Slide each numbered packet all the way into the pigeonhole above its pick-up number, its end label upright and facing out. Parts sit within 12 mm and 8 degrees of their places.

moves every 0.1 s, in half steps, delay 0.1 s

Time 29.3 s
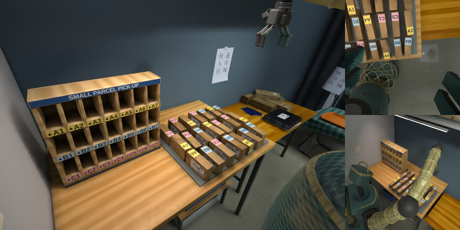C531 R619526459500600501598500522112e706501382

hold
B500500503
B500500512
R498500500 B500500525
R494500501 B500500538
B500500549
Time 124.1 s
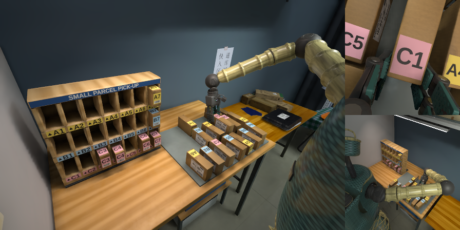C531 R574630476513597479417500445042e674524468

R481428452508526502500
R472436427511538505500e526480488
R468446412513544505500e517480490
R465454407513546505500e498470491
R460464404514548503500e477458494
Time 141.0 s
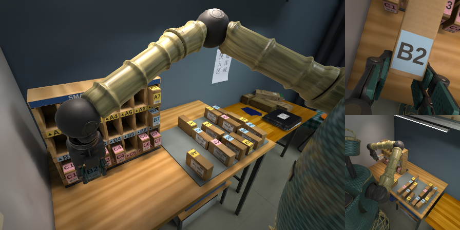C531 R444605338485597521582500558042e536508403

R476498533
R466500545e503516515
R465500549e502520517
R465498551e501516513
R464498553e502512511
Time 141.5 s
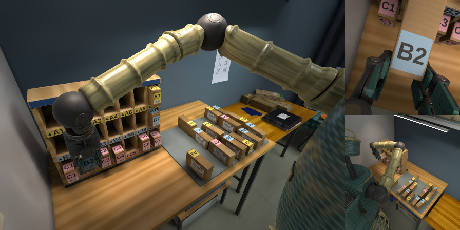C531 R435605351485597521582500558042e536512406

R463500551e502514511
R463500553e500516510
R463502553e498518508
R465502549e499516506
R469504544e499518506
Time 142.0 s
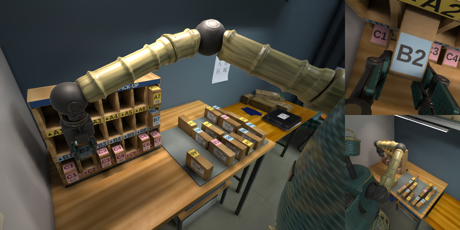C531 R426605363485597521582500558042e535517409

R475506537
R485506521
hold
hold
hold
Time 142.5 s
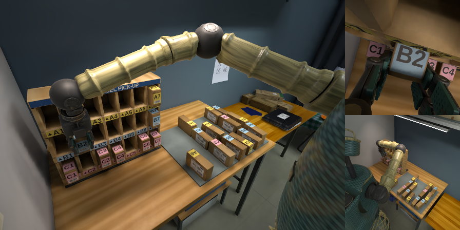C531 R422605368484596522582500558042e535519409

R500500500500500500500
hold
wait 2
R500500500500500500510
R500500500500500500506
hold
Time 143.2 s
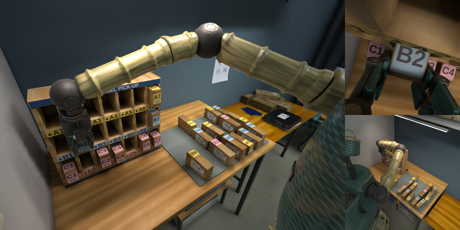C531 R422605369484596522582500558049e535518409

hold
R500500498
R510502486
R524502469
R537502449e504486499
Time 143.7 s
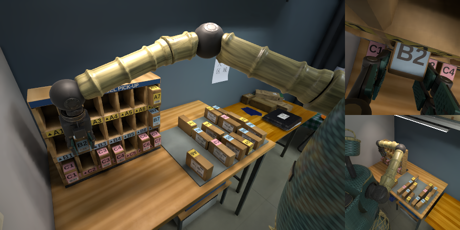C531 R424606367484596522582500558048e535517409

R544500437500498500500e503484497
R552504455500492500500e512480509
R559508486504484501506e526476527
R572516517505474503500e545478554
R585522541506468508500e561476572
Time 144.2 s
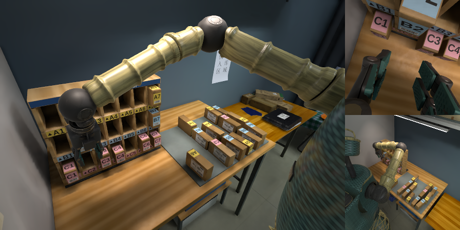C531 R437607357481596522576500565048e541511414

R592524553506464508500e573476581
R591524557506462508500e579484583
R591524559504462507500e583492584
R588524560505462505500e587496583
R588522562505462505500e592500580
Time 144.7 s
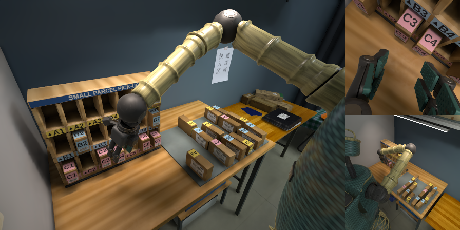C531 R462614372466592519550501587054e563507436

R586522562502462507500e599506577
R585522564501462506500e609510578
R585522566501462504500e612514572
R584520568501462502500e616514565
R580518569500462502500
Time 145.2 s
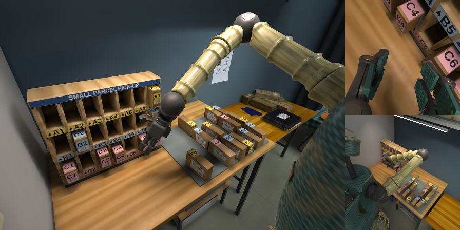C531 R485620389455589507515500599054e592510457

R580518571500460502500
R580516571500460500500
R576514570501462496500
R570510568501464494500
R562508568502464492500
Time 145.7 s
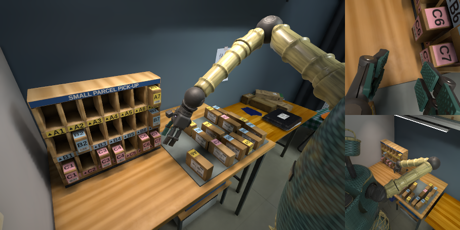C531 R508625411457589489476500597054e622509465

R558504567502464490500
R557504569505464489500e576524516
R559502578507460487500e573526514
R562502585508458485500e566522510
R561498589510456486500
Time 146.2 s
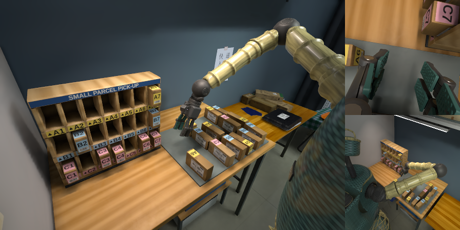C531 R524626431471594480444500583054e643513469

R560498593512454484500
R557496594513454487500e541516502
R557496596513454487500e541514502
R555498596513454491500e539514501
R555496598512452493500e537514501
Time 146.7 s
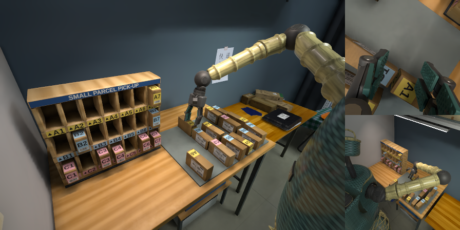C531 R539625454488597481417500555054e656518470

R557498596510452494500e537520501
R557498598507454498500e539520499
R557500598504454499500e539522499
R559500597502454499500e533522500
R559502595500454498500e527522500
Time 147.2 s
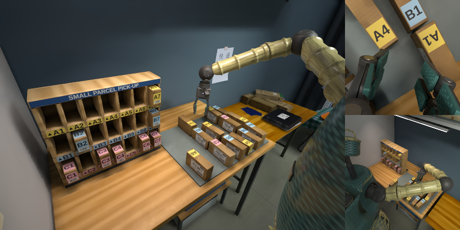C531 R556625482497598483401499511054e668524469

R558502592498454500500e518520500
R558500592496454499500e512518501
R558498592497452497500e506516501
R558498590497454497500
R555498585497456497500
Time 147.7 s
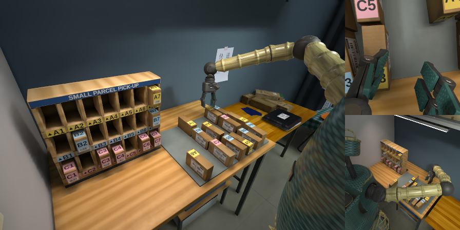C531 R571626505505598480404499472054e672529470

R550496576497462495500e493514504
R542494566497466495500e490518506
R534496554499472498500
R527496542500478498500
R519496531500484498500
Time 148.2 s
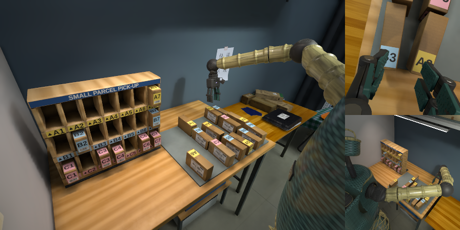C531 R583625523513597479417499444054e670532470

R515496524500488498500
R507498512500492498500
R501498502
hold
hold
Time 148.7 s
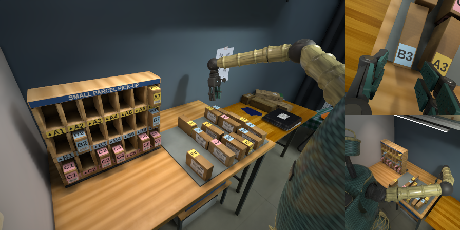C531 R586625528516597480422500437054e669532471

hold
hold
R499496498
R497496497
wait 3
R501516496
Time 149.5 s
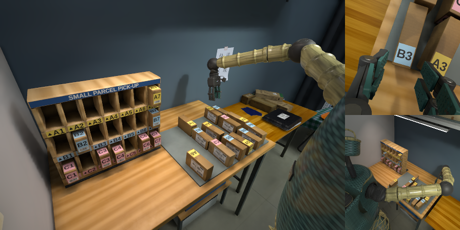C531 R586625528516597480422500437054e669532471

R501536496500502500500
R501552496
R500560498
R500564498e488526505
R500562498
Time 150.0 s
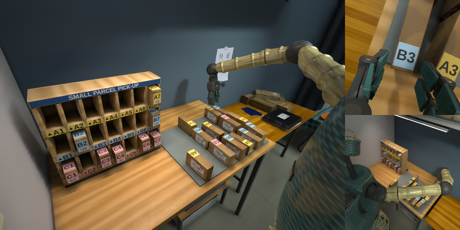C531 R586637527516597479422500438054e665536472

R500554498
R500546498
R499526498
hold
hold
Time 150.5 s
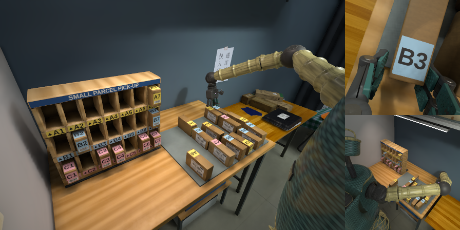C531 R586649527516597479422500438054e662540473

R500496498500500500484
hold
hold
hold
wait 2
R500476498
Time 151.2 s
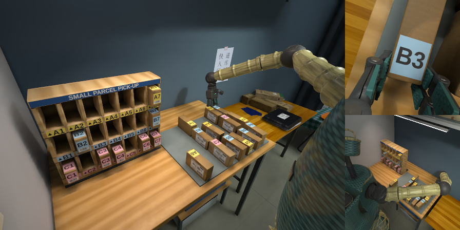C531 R586649527516597479422500438042e663540473

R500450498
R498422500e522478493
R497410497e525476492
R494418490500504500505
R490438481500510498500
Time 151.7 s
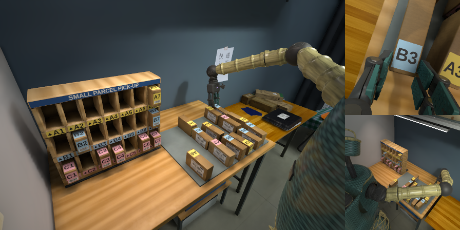C531 R586632527515597480421499438043e669534471

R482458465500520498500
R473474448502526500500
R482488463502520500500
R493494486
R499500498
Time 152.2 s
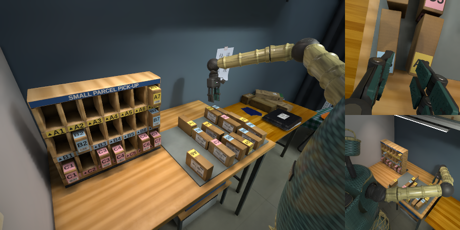C531 R582624518512597479412501452038e672531470

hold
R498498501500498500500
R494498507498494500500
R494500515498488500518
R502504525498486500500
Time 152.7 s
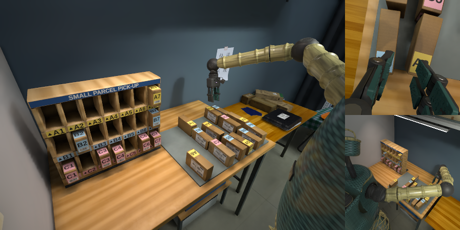C531 R581624520513597478415500448038e669531470

R511502531498486500500
R516502529500488500500
R517500525500490500500
R516500518500492500500
R511498513
